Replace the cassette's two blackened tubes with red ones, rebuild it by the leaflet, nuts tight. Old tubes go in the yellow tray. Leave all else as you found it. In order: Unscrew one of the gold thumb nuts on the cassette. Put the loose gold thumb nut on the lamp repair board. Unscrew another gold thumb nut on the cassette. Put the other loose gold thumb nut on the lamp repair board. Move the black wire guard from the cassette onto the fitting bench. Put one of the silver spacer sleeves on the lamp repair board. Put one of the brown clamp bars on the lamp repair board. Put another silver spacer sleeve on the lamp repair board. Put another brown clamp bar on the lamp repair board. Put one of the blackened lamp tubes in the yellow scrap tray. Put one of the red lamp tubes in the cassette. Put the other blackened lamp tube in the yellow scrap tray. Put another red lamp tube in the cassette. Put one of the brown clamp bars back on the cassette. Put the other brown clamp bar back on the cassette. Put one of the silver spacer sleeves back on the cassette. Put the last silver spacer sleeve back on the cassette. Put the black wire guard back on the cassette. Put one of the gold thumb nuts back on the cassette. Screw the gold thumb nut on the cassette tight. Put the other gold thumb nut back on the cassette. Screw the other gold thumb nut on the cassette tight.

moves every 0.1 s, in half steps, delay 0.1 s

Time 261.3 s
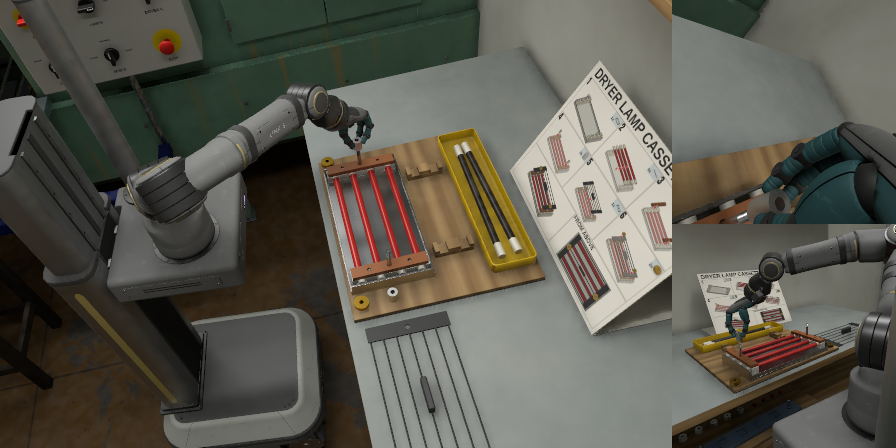C551 R478721479501600500576500565013t512526604i520551605m505553605e409663401

hold
R500502500498502499500
R500504500
R499506502
R502508501498500499500
R502508501
R500510500
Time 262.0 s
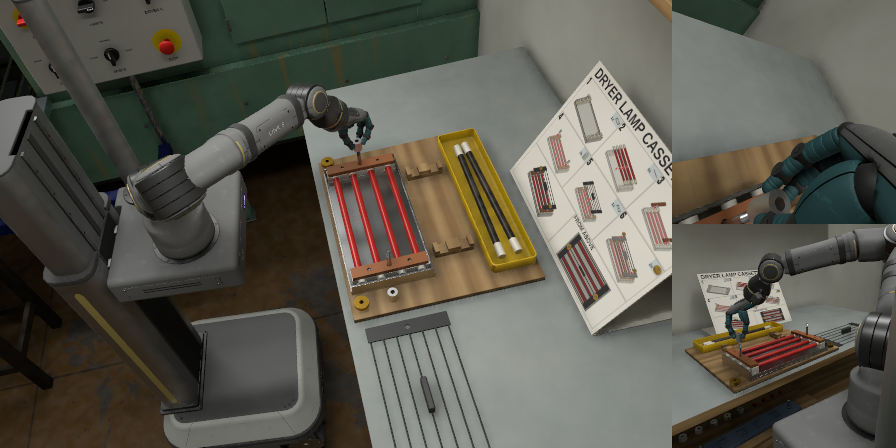C551 R478722479501600499577500564013t512526604i520551605m505553605e409662402

R500512500
R500514500
R500514500
R501514498t502508498m500496498
R501514498
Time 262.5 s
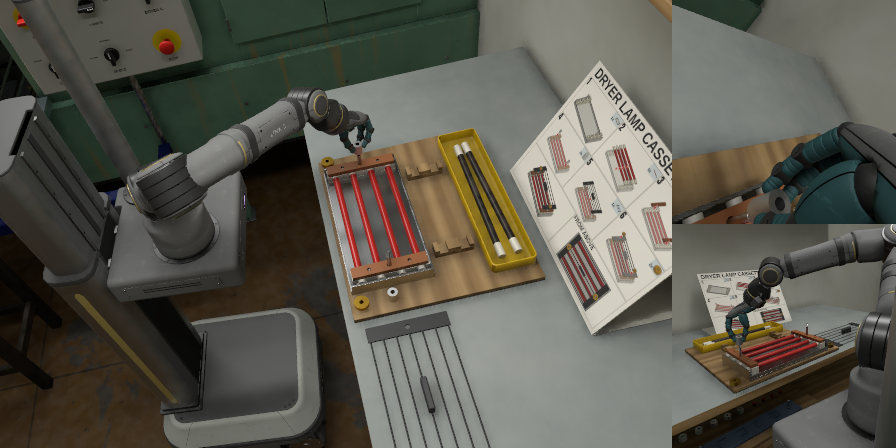C551 R478724480501600499577500564013t512526604i520551605m505553605e410662402

R501514498
R500512500
R500512500
R500514500
R501514498
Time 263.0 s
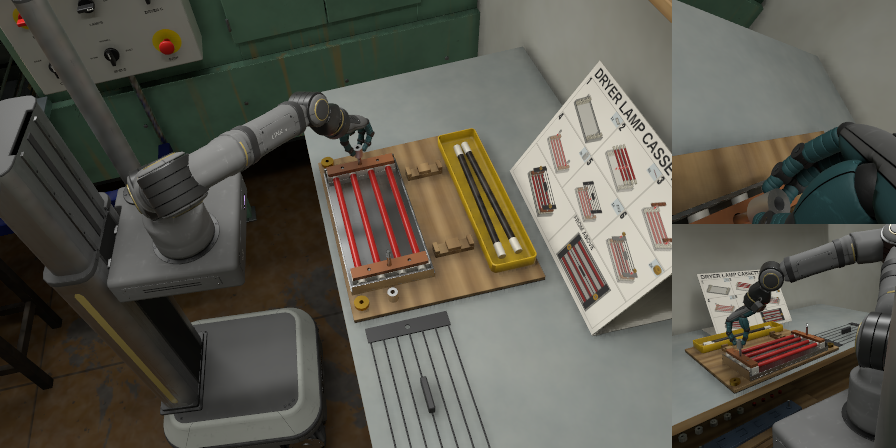C551 R478727480501600499577500564013t513526604i520551605m506552605e410662403

R501514498
R501514498
R500514500
R500514500
R502514501
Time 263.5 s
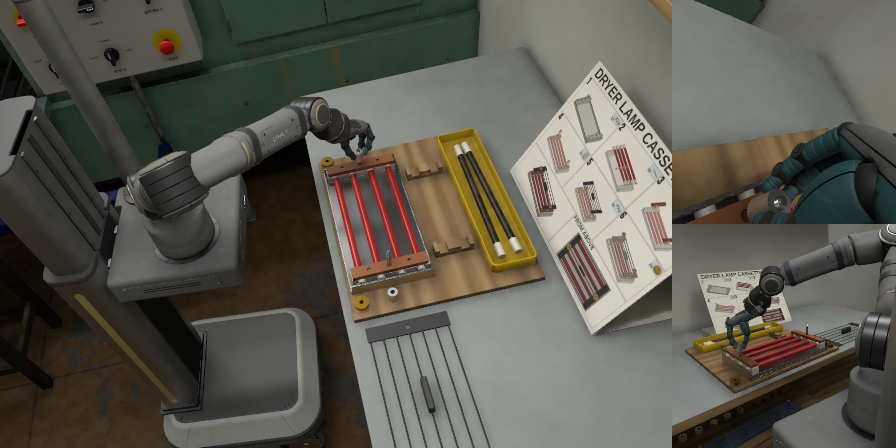C551 R478730479501600499577500564013t513526604i520551605m506552605e411661403

R502514501e505506498
R502514501
R500514500
R501514498
R501510498
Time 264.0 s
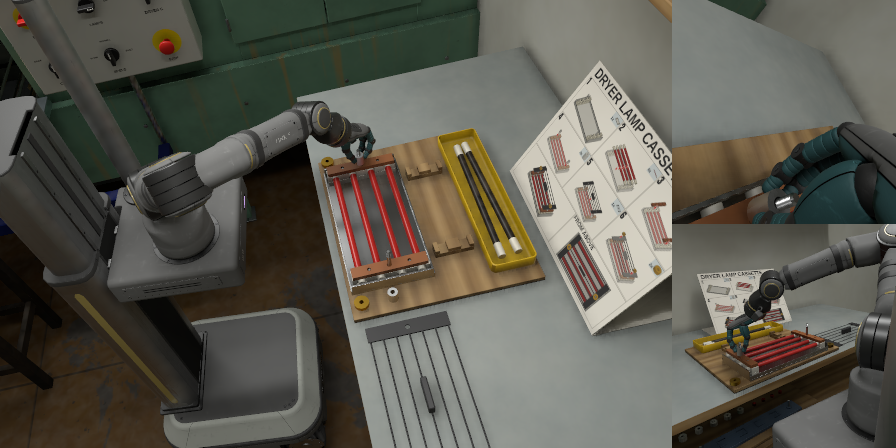C551 R478733480501600499577500564013t513526604i520551605m506552605e412662403

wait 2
R500502500
hold
Rt500510497
Rt500511497i499495499m500496499
Rt500505498i499498499m500498499
R500500500t501500500i500500499m500499500
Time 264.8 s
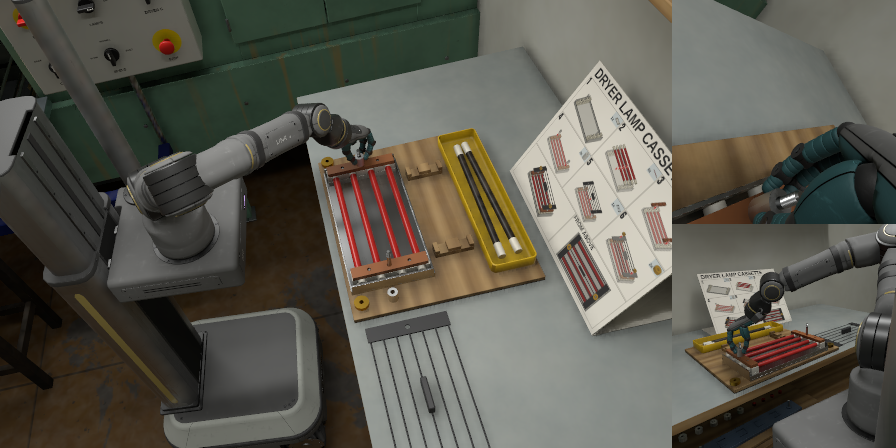C551 R478734480501600499577500564013t513526604i520551605m506553605e412662404

R501498498t500499500i500501500m500501500
Rt500498500i500502500m500502500
R501484498t500498500i500502500m500503500
R500460500t500497500i500503500m500503500
R501442494500504500500t500495500i500506500m500504500
R504436482502510501500t500496500
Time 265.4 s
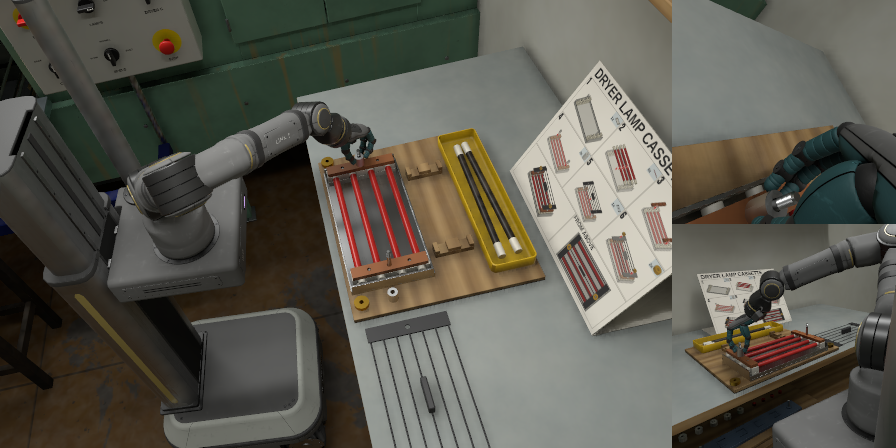C551 R478730480501600499577500564020t513523604i520555605m506556605e411662403

R507448452502518501500
R514464414502526501500e449502467
R519478376500530500500e437512455
R522488351500532500500m500501500e432520448
R524496337500532500500e433526451
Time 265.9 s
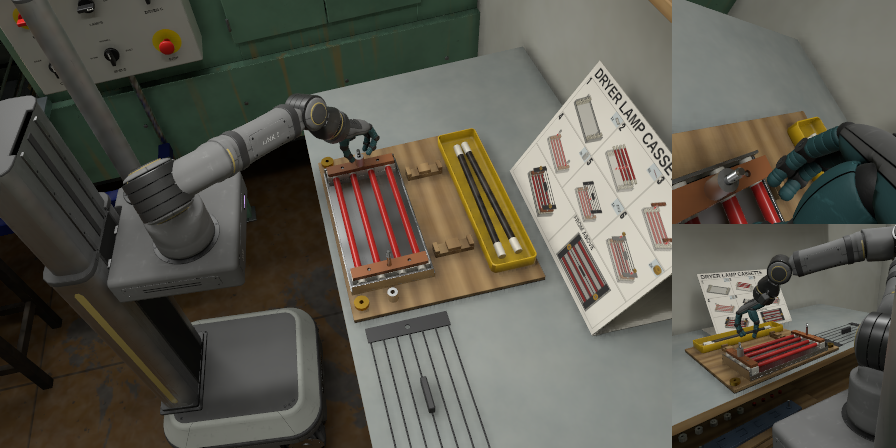C551 R480722466501600499585500553027t513520604i520559605m506559605e401663397

R527498331500532500500e435526456
R526500329500532500500e442528464
R526500329499534502500e449526472
R525500330499534502500e458526476
R525500330499534502500e467524480
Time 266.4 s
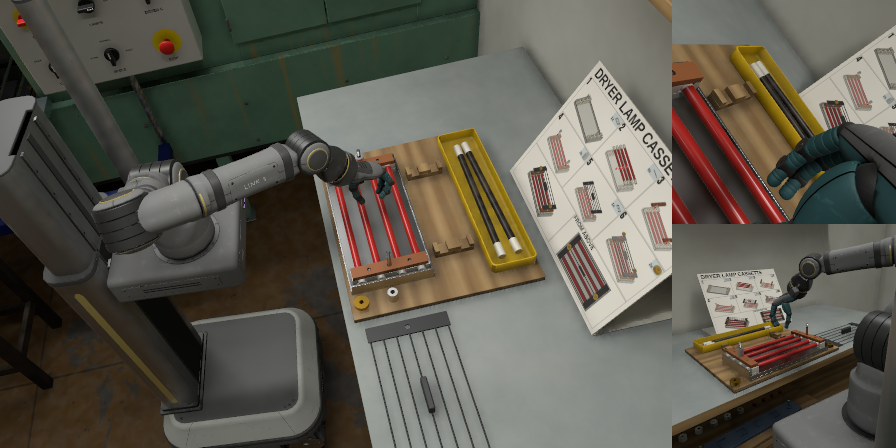C551 R485722437501600500594499535027t513519604i520559605m506559605e391667390

R526508333500534500500e476526480
R523522338500532500500
R521548362500532500500
R516576397500534500500
R510588436500528500500
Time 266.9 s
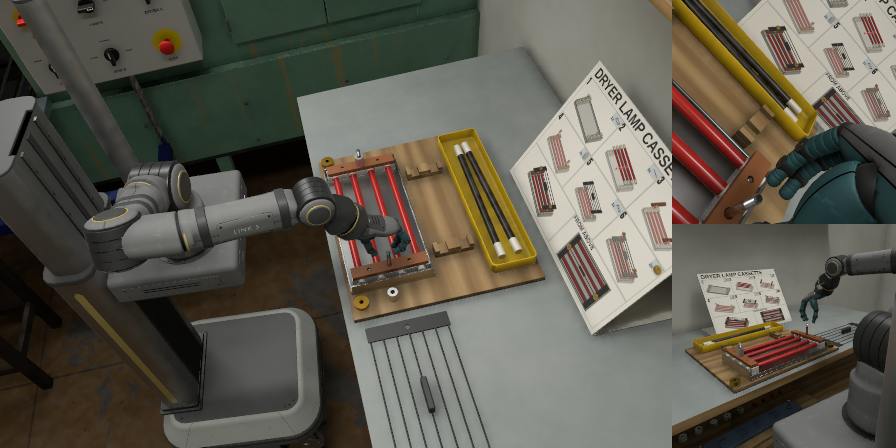C551 R489724405500600501599500514027t513519604i520559605m506559605e387672386

R506580468498520499500e512506499
R502560487
R501534498498506499500
hold
hold
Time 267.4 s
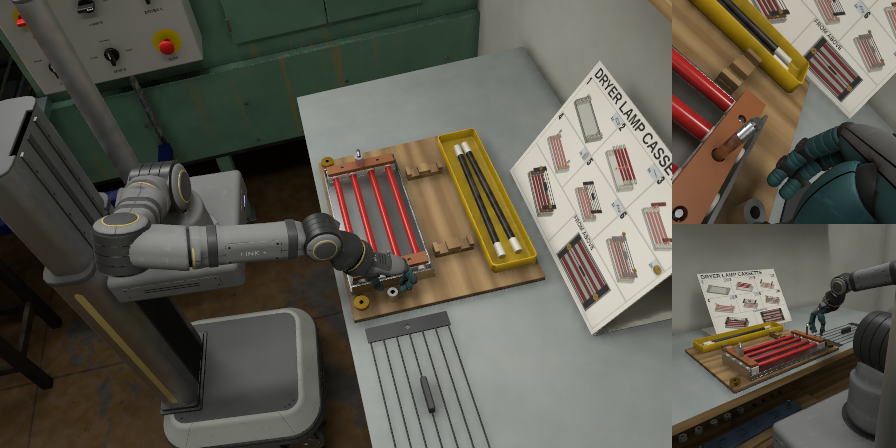C551 R491738397500600500600500501027t513519604i520559605m506559605e388674385

hold
R500500500
hold
R500504500
R503512499
R503522499
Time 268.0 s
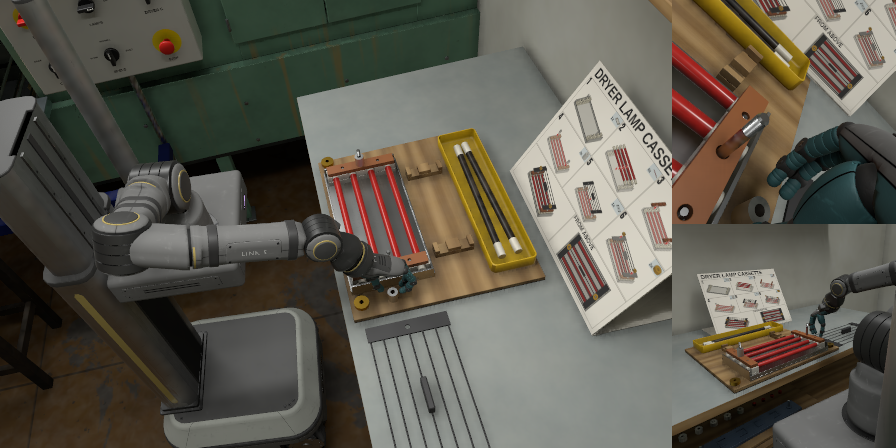C551 R490739397500600500600500500027t513519604i520559605m506559605e388674386

R503530499
R502530501500498500500t500505500i500496500m500495500
R501522503
Rt500505500i500496500m500495500
Rt500504500i500496500m500495500
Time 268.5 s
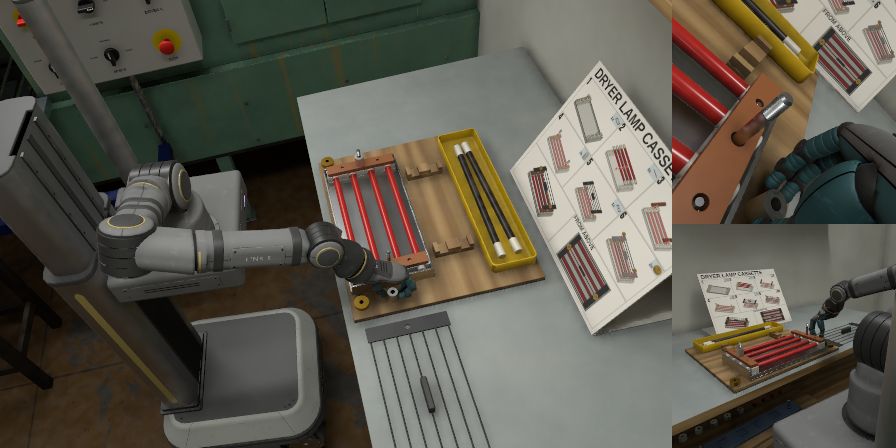C551 R491744397500600500600500500020t513523604i520556605m506555605e390675385

Rt500504500i500496500m500495500
Rt500502500i500496500m499500500
Rt500499500
Rt500505499i499499500m500497499
R501492498500504500500t501510497i499498499m500495498
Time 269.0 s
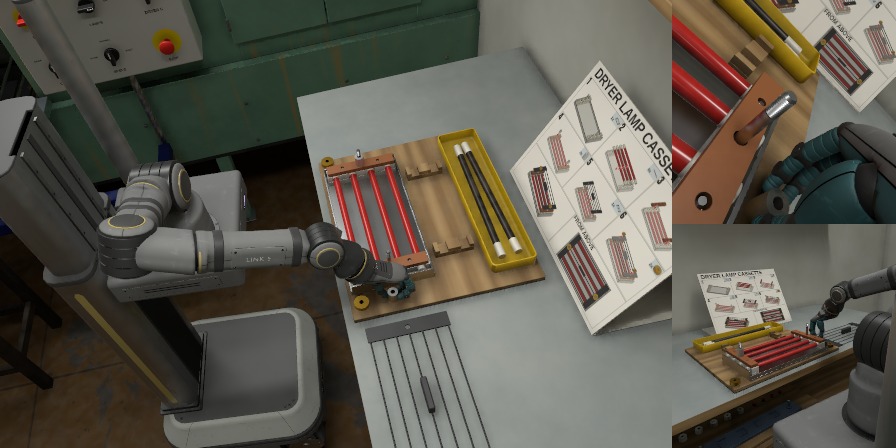C551 R491744397500600500600500501016t513524605i520552605m505553605e390675385

R501476498500512500500t501508498i499499499m500496499
R502446501500522500500i500497499e495462520
R501412503500534500500t500507498m500496499e493442534
R500386509499542502500i499496499e491430547
R500370518499546502500e493422557
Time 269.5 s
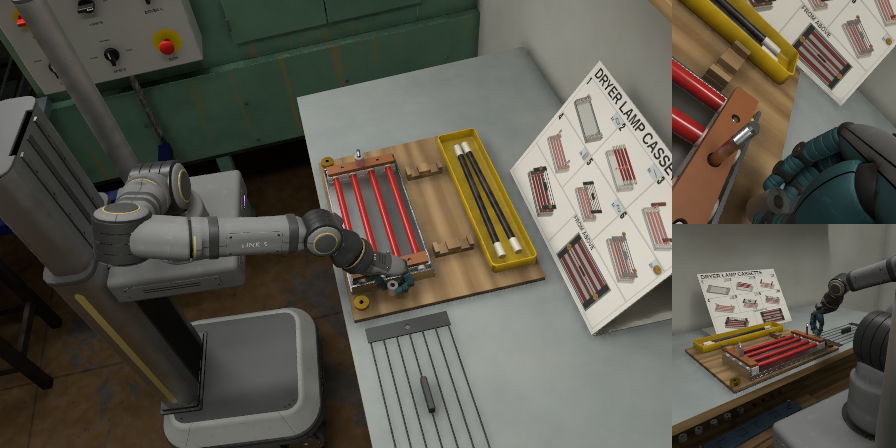C551 R491733397500600500599500485013t513526604i520553605m505552605e389667389

R499380530500548500500
R500406542500550500500t500509498m500495498
R499444553500550500500i500495499
R500480562499550502500
R499508555500542500500t500510497
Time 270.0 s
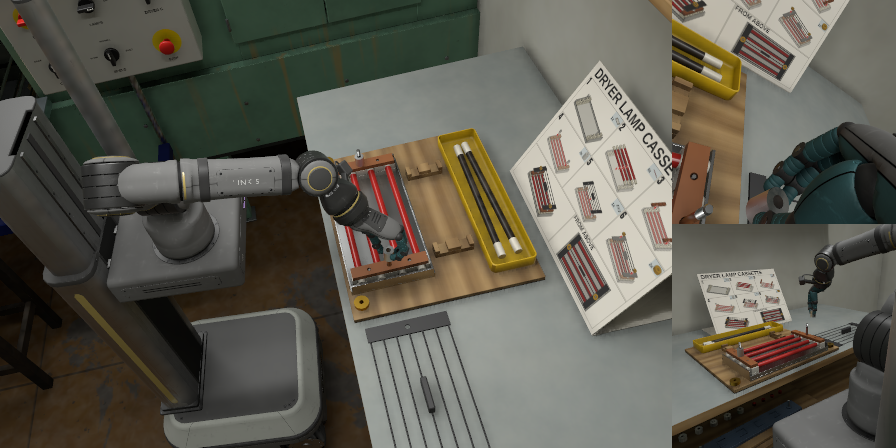C551 R490716405500600500589500454013t513526605i520552605m506552605e390653402

R500526538500528500500
R500528518500516500500
R500520504
hold
hold
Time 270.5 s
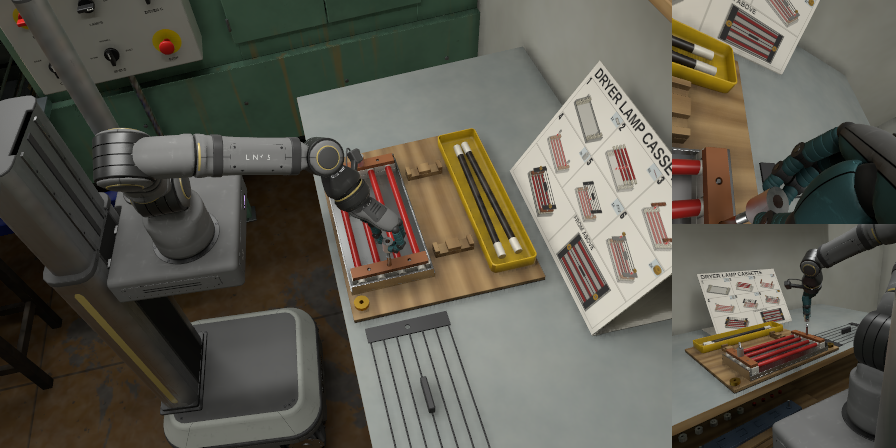C551 R490720409500600500582500443013t513527604i521552605m506552605e394650408

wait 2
R500502500499500497500
R500504500498500495500
R500506500
R500508500
R500508500e501504494
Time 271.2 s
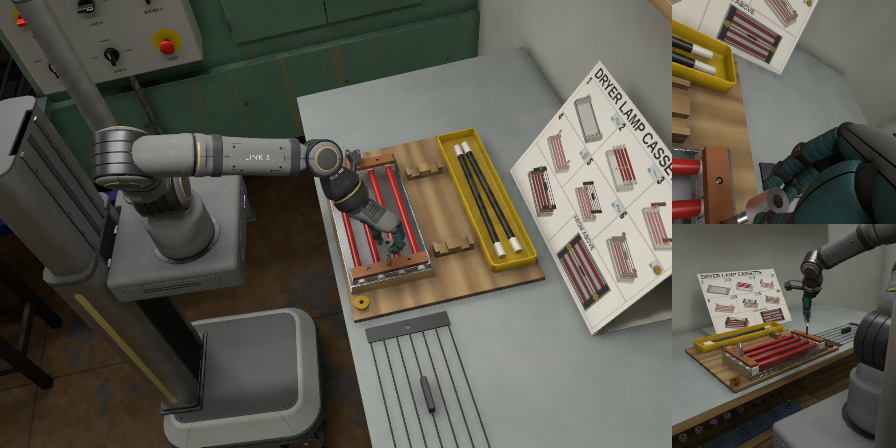C551 R490721409502600499582498443013t513527604i521552605m506552605e393650408

R500510500
R500510500
R500512500
R502514501t502510497i499495498m499494498
R503514499
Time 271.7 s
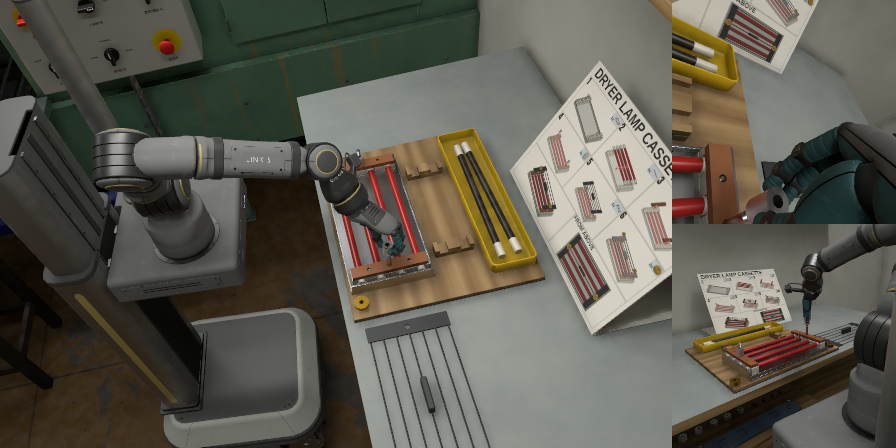C551 R490723409502600499582498443013t513527604i521552605m506552605e394650408

R503514499
R500514500
R500514500
R500514500
R500514500
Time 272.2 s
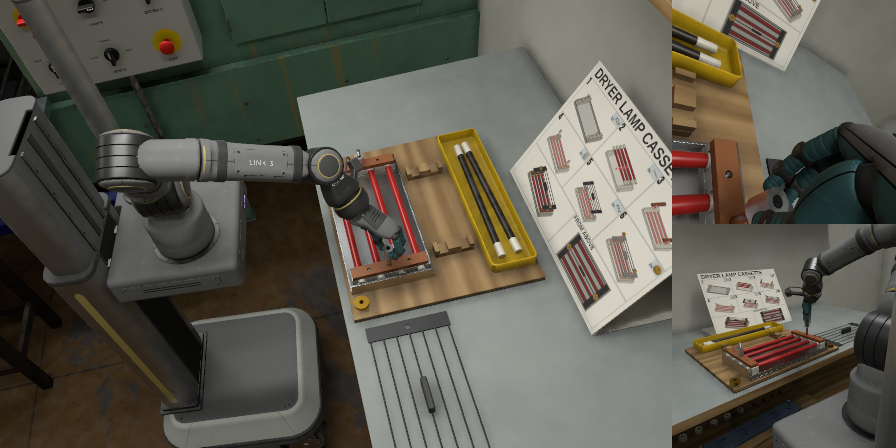C551 R490726409502600499582498443012t514527605i520553605m505551605e395651407

R502514501
R500514500t499510497m500496498
R500514500
R501514498
R502514501
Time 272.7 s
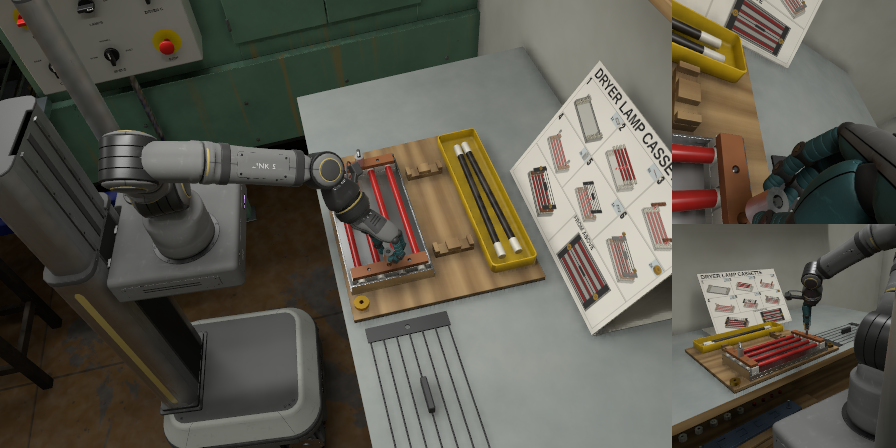C551 R490729409502600499582498443012t513527604i520553605m505551605e396651407

R502514501
R502514501
R500514500
R500514500
R500514500
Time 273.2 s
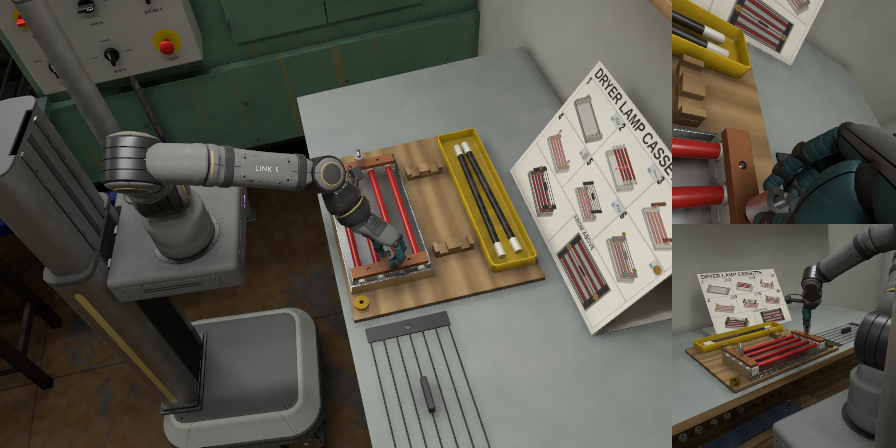C551 R490731410502600499582498443012t513527604i520552605m505551605e397652407

R500514500
hold
hold
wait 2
Rt500505499i499497499m500498499
R501500498t501500500i500500501m500499500
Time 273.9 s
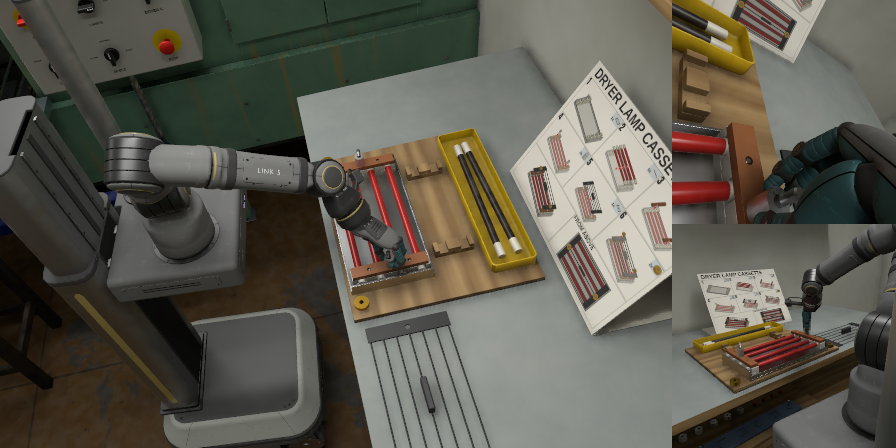C551 R490733410502600499582497443013t513527605i520553605m505552605e398652407

R501498498t500499500i500501500m500501500
R501494498t500498500i500502500m500502500
R500474500t500498500m500503500
R501454498t500498500i500503500m500503500e482492505
R503444495500508500500t500495500i500504500m500505500e483492508
R504448482500516500500t500498500i500501500m500502500
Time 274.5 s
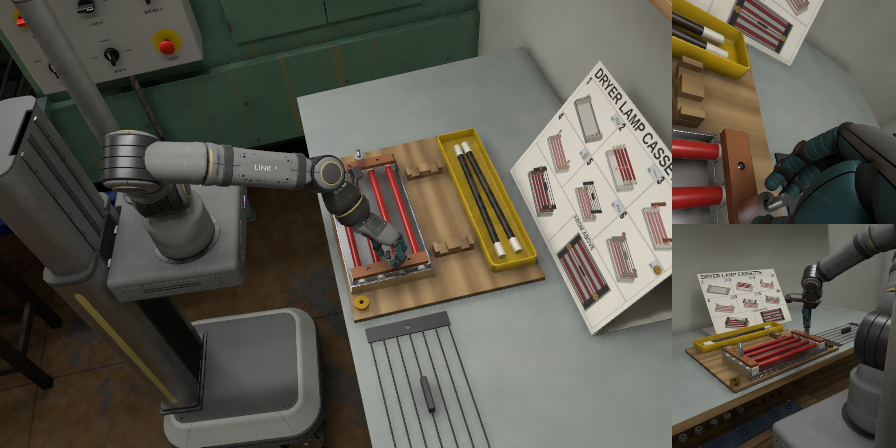C551 R490728409502600499582498442021t513522605i520557605m505556605e396651407

R510460451501528503500t500494500i500506500m500506500
R517470417501536503500t500489500i500511500m500511500
R524480383501540503500t500484500i500515500m500516500e525524476
R528488361500542500500t500482500i500517500m500517500e531534466
R528494347500544500500t500482500i500517500m500517500e538544461
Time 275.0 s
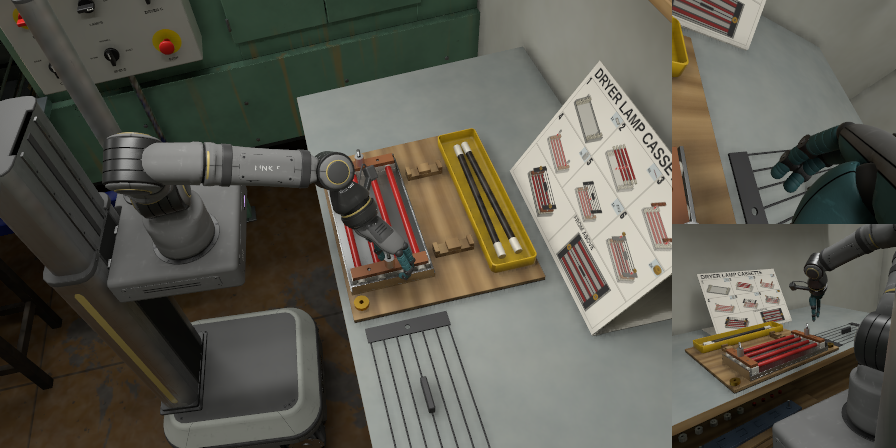C551 R493722397501600500569499428049t513509605i520570606m505570605e397652407

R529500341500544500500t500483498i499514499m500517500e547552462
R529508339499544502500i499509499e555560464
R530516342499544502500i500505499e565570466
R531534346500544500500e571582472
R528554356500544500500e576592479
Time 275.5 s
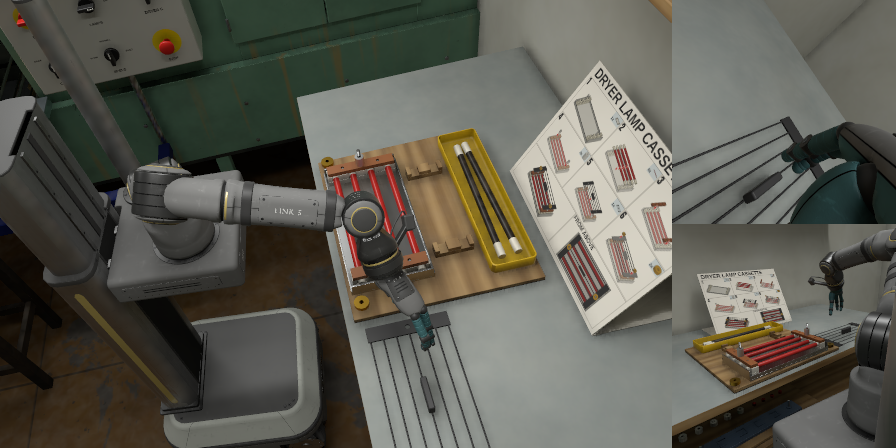C551 R499723366500600500545500411081t513490603i520589604m505590605e406662399

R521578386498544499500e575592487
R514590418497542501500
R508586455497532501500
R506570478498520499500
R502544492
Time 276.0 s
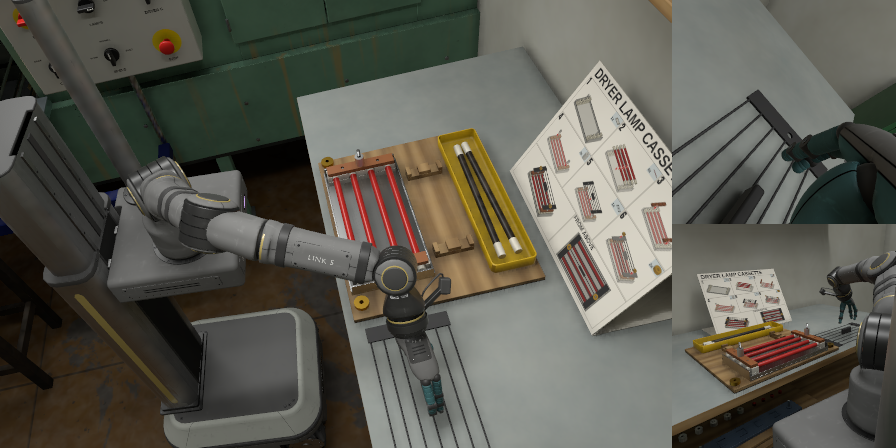C551 R502737347499600501519501402081t513489603i520589604m505590605e420679397

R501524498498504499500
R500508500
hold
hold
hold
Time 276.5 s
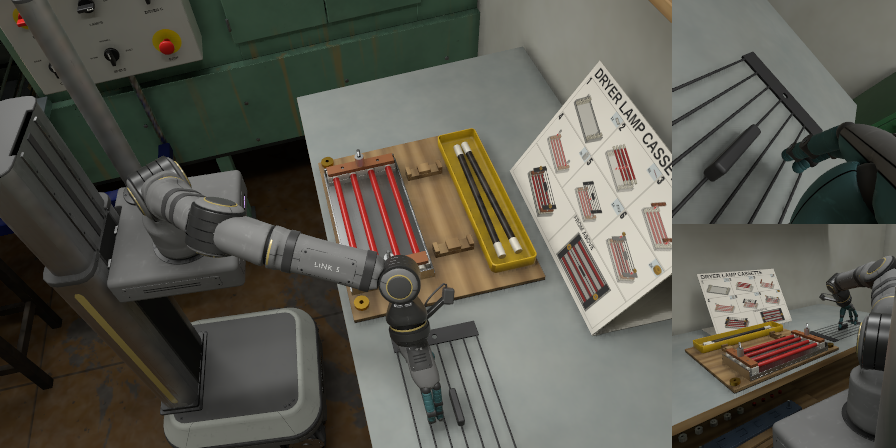C551 R502742347500600500516500401081t513489603i520589604m505590605e422682397

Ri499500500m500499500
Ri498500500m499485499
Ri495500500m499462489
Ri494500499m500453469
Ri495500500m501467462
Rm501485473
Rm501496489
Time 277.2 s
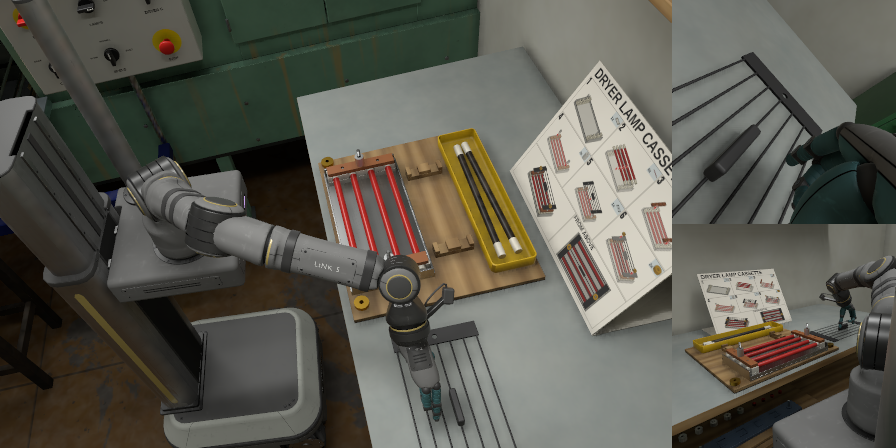C551 R502742347500600500516500401063t513489603i514589604m504541577e422682397

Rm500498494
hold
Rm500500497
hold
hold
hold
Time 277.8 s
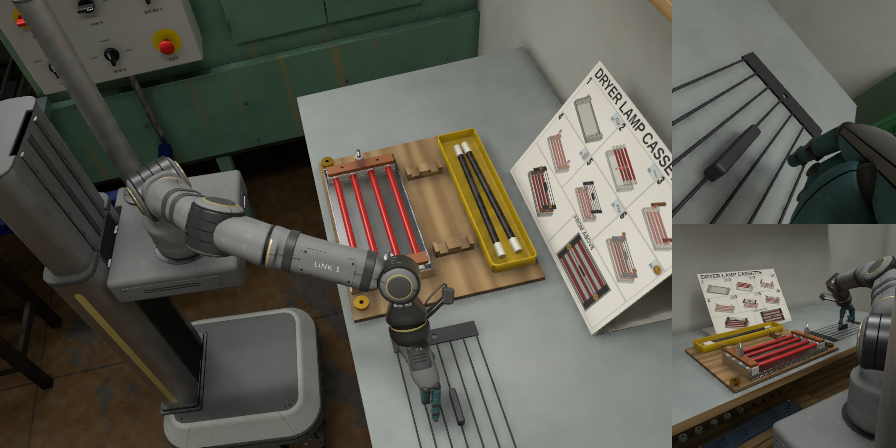C551 R502742347500600500516500401061t513489603i513589604m505537562e422682397

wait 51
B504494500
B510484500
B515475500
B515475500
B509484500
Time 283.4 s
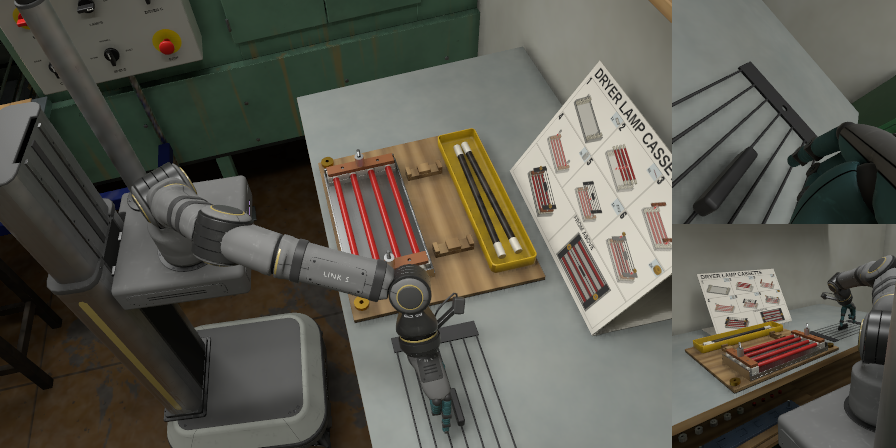C551 R507742340500600500516500401061t513489603i513589604m505537562e425682392

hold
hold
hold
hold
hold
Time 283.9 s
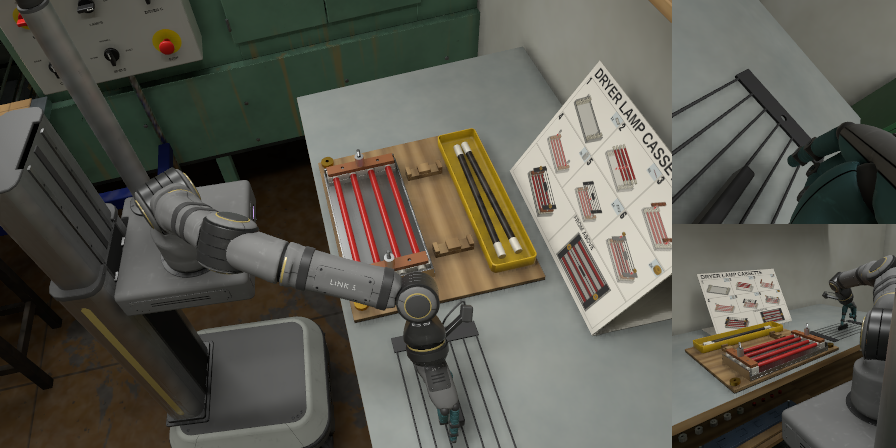C551 R508741338500600500516500401061t513489603i513589604m505537562e428682388

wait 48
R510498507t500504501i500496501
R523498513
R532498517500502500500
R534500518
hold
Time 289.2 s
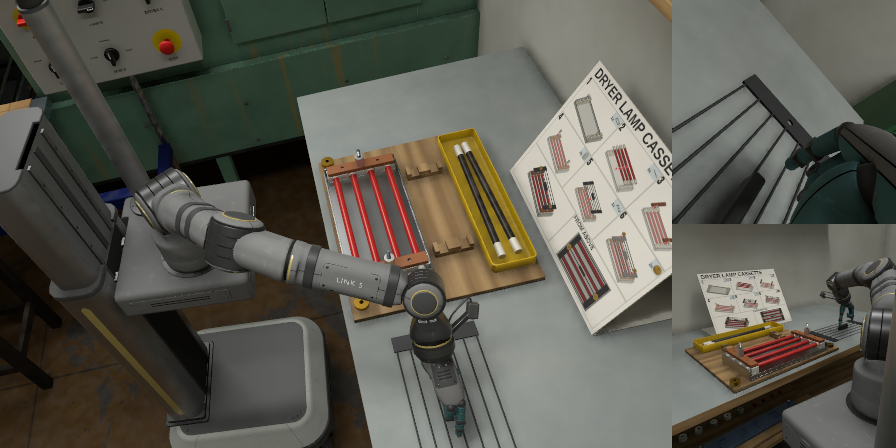C551 R512741340500600500516500401055t513493604i513585605m505537562e431684390

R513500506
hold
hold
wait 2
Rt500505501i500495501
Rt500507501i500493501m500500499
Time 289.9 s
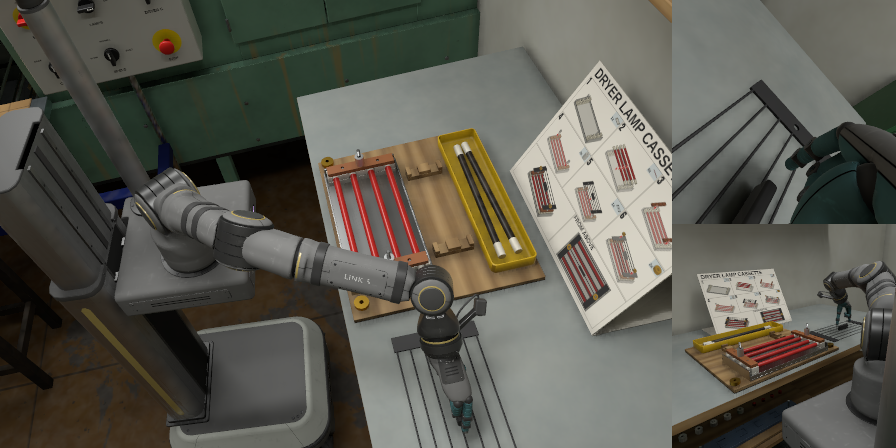C551 R514741341500600500516500401055t513493604i513585605m505537562e433686391

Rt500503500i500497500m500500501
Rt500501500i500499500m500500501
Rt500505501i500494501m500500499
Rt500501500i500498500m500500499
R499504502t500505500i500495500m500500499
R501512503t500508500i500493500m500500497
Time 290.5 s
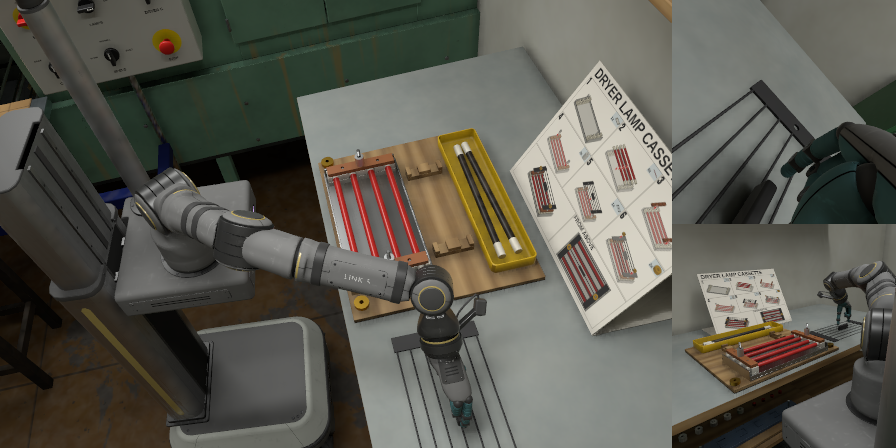C551 R514741341500600500516500401043t513501605i513576606m505537562e433686391

R501522503t500498499i500504499m500500501
R502530501
R500530500t500501499i500497499m500500502
R500522500i500494500
R500512500t500506500i500494500
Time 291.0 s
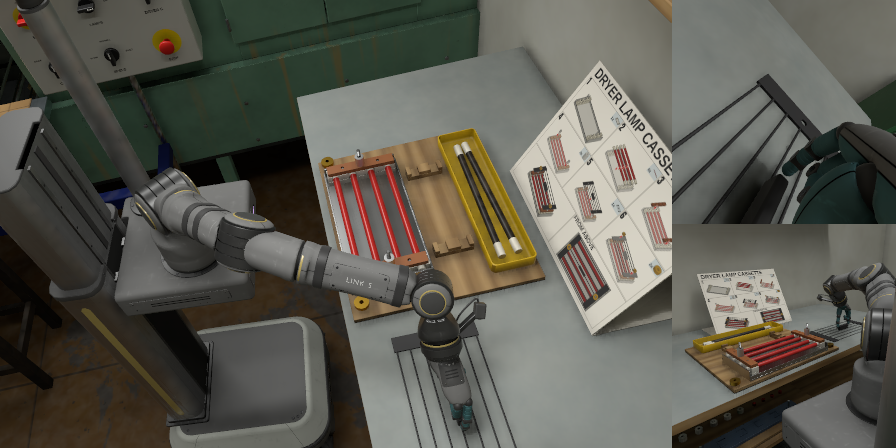C551 R514745341500600500516500401043t513501604i513577605m505537562e433687391

Rt500502500
Rt500506500i500493500m500500499
Rt500511500i500489500m500500497
Rt500512500i500487500
Rt501513500i501487500m500500497
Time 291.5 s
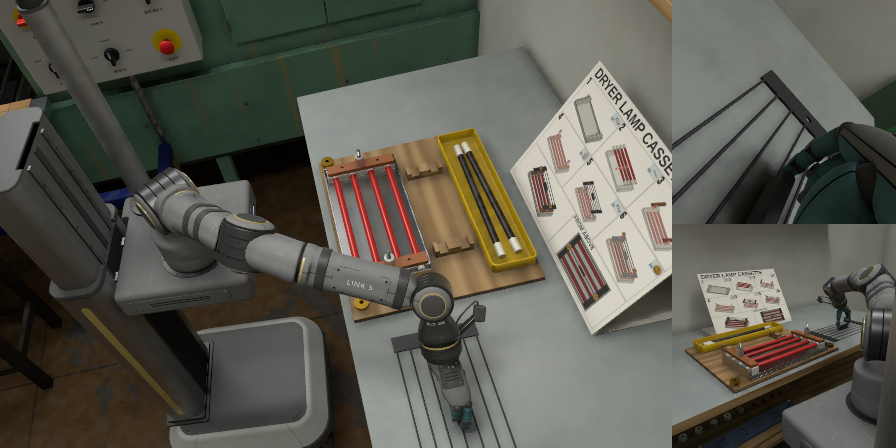C551 R514747341500600500516500401037t513505604i513573605m505537560e434688391

Rm500500497
hold
Rm500500497
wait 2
R500486500m500500498
R500470500
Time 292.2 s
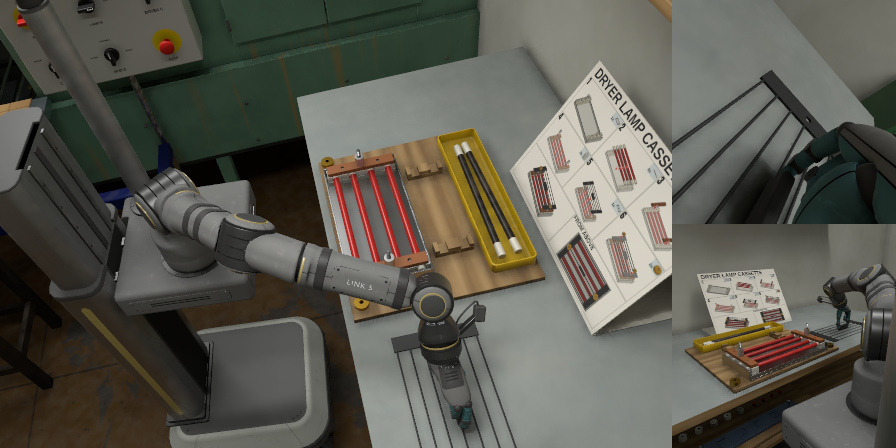C551 R514747341500600500516500401037t513505604i513572605m505537555e433688391

R500452500
R500442500t500513500m500501498
R499452502
hold
R499484502
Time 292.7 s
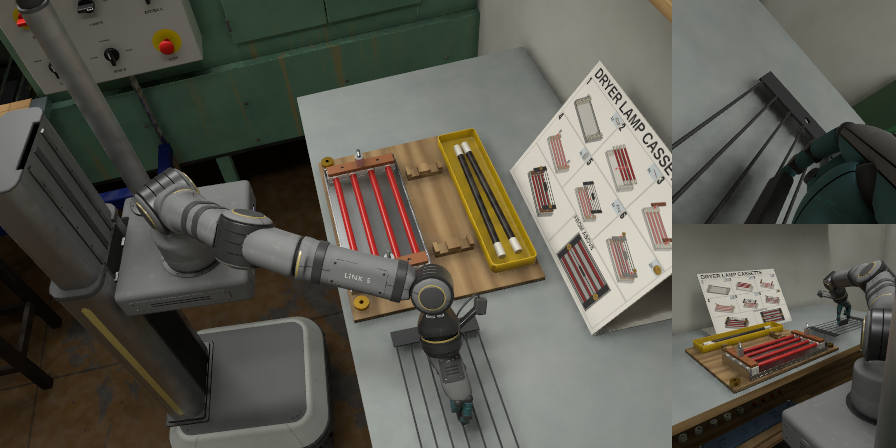C551 R514739341500600500516500401038t513505605i513572605m505538553e433684392

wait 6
R499496502
hold
hold
hold
R499478502
R497456505
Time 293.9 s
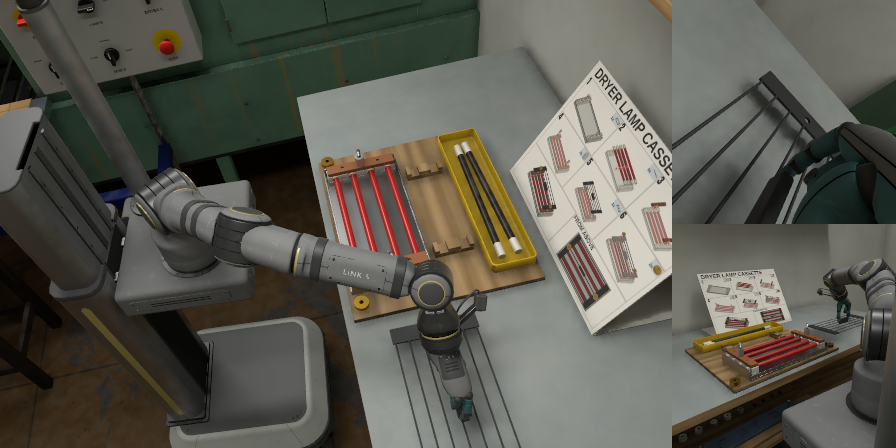C551 R514738341500600500516500401038t513505605i513572605m505538552e433684392

R494424517
R490398535e479450508
R480390566
R473394595
R463414624
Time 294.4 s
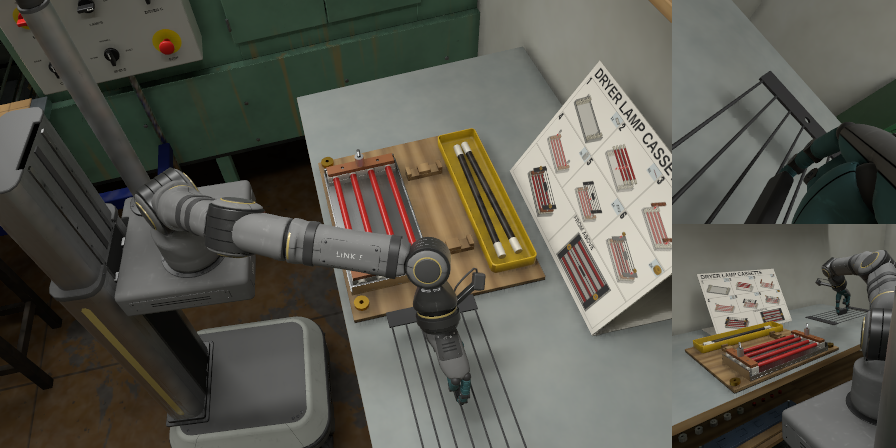C551 R512723347500600500516500401038t513505605i513572605m505538552e428673393

R459436642
R454460653e448420535
R453476657e453432538
R452488659e462442539
R453494659e468448545
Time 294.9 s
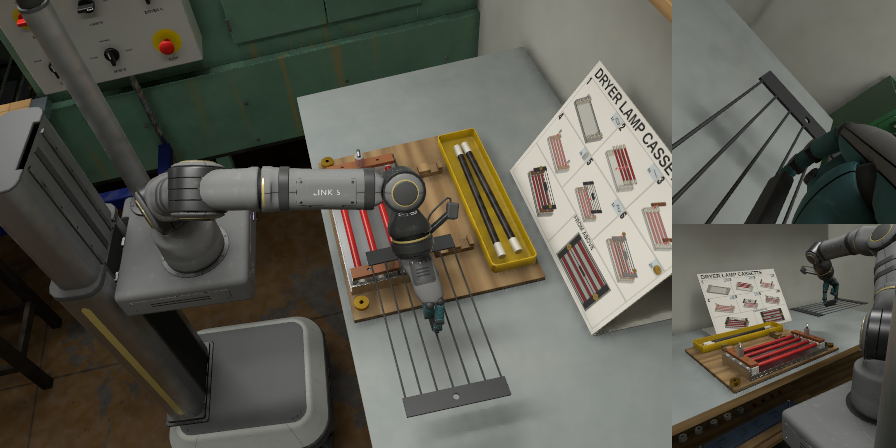C551 R505713371501600500516500401038t513505605i513572605m505538552e420660399

R453498661e475454548
R453498659501498503500e481462549
R453498659e488468549
R453498659e494474550
R453500661e501480549
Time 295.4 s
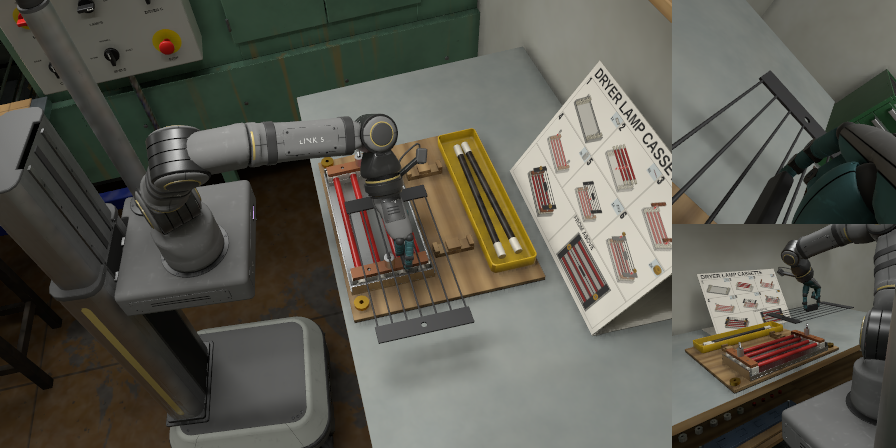C551 R496713402500600499516499401038t513505605i513572605m505538552e415651408

R453502659e509486546
R454506653e517494543
R459508644e525500541
R466512619e527504533
R474518592e526508525
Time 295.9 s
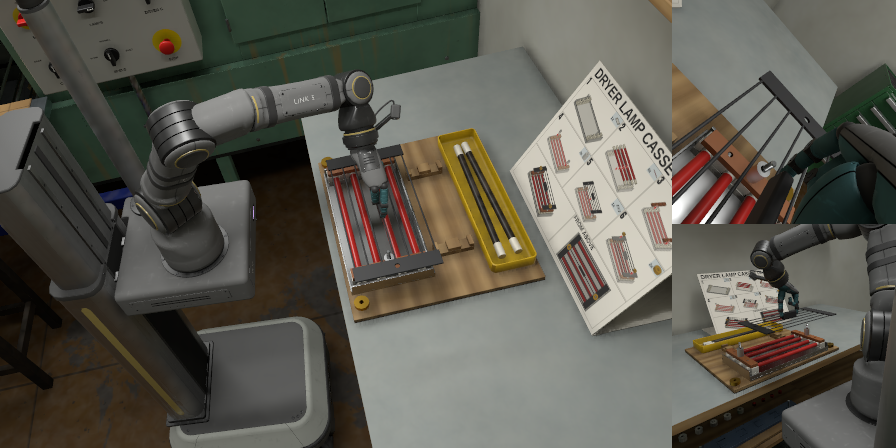C551 R487714432500600499517499401038t513505605i513572605m505538552e416648417

R485524555e522510515
R492530527e517510506
R496524509e512506499
hold
R500502500
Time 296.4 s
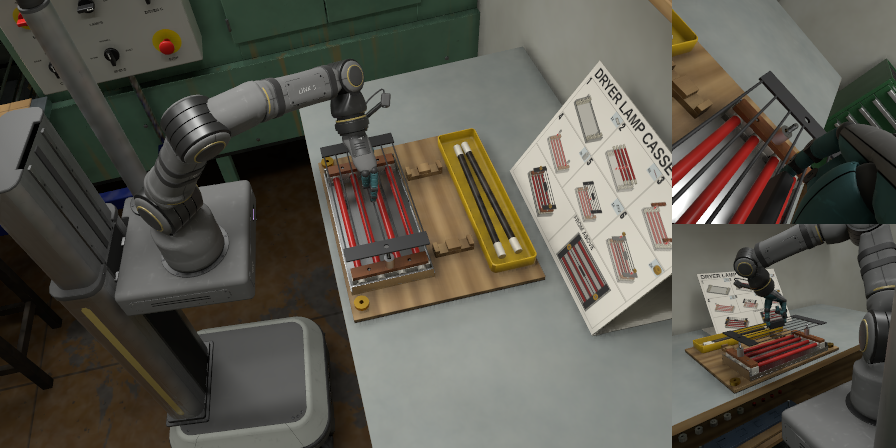C551 R484719444499600500517500401038t513505605i513572606m505538552e421650420

hold
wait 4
R502496496
hold
hold
hold
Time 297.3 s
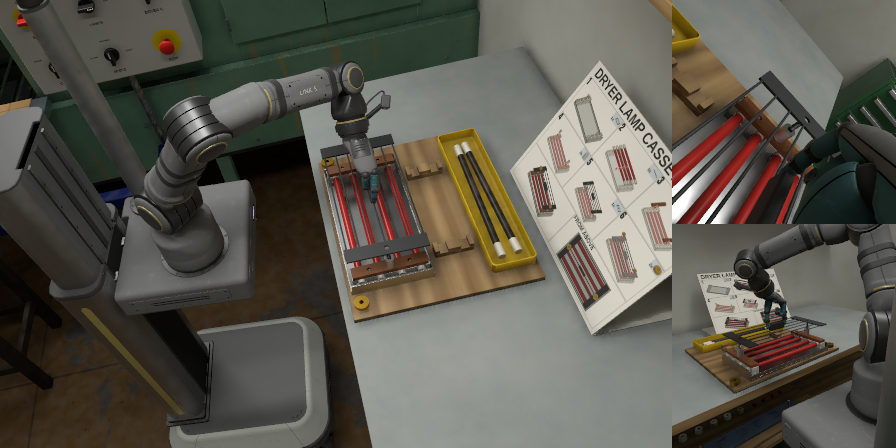C551 R484719444499600500517500401038t513505605i513572606m505538552e421650420

hold
R501498498
R501500498500498500500
R501502498
R501504498
R501506498
R501506498
